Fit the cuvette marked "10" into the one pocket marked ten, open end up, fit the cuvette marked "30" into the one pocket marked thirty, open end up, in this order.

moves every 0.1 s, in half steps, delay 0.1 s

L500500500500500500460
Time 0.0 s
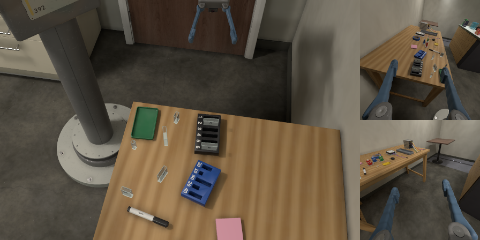C558 R306730349546537419416487447124e325644374 L525716453495537407400500505124e492727581

L491506491503502499460
L477514480507504499460
L456526458512506497500
L433538441518510495500
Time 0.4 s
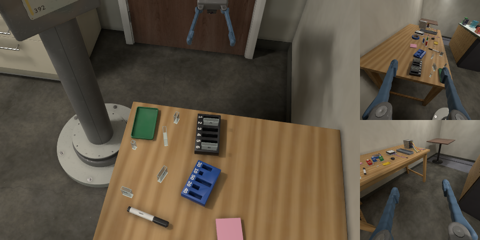C558 R306730349546537419416487447124e325644374 L523717451494539408400500507121e493727580

L417546424521514494460
L409552418525516494466e577458442
L405554416526516493500e579466420
L404554418526514493500e571484399
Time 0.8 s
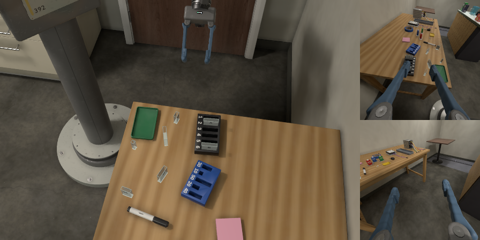C558 R306730349545537419416487447124e325644374 L509725439489550414401502515052e503721574

L404554418526514493500e557508379
L405554416526514493500e541526360
L404554413528516493500e528536347
L404554413528516493500
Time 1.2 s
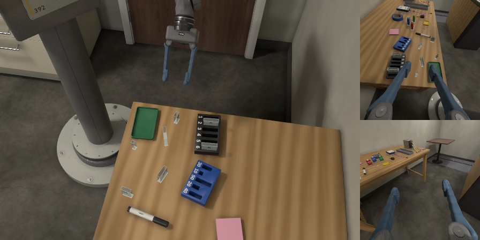C558 R306730349545538419416487447124e326644374 L493734425484563424403504523052e513721556

L403554415526516493500
L403556415526516493500
L405556416526516493500
L408558415526516493500
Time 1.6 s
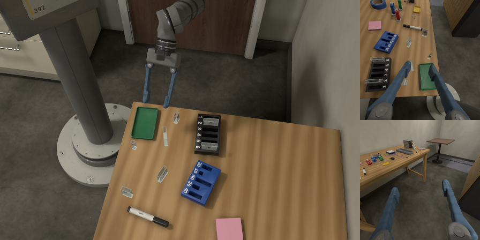C558 R306730349545538419416487447124e326644374 L477744411480574436405503532052e515726529

L414564421525516494500
L424570428525514494500e471494377
L444568446521512494500e478488407
L466558464515508496500e485490439
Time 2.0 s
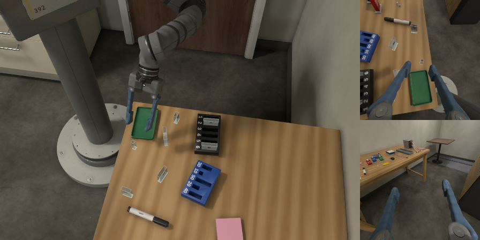C558 R306730349545538419416487447124e326644374 L463755397478584450409501541052e511727505

L485540481508506497500
hold
hold
L500504500
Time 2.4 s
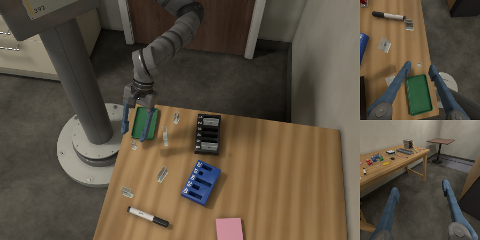C558 R306730349545538419416487447124e325644374 L460761394478586455410500544052e509726497

L500502500
hold
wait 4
L498510495502502501500
L494522488502506501476
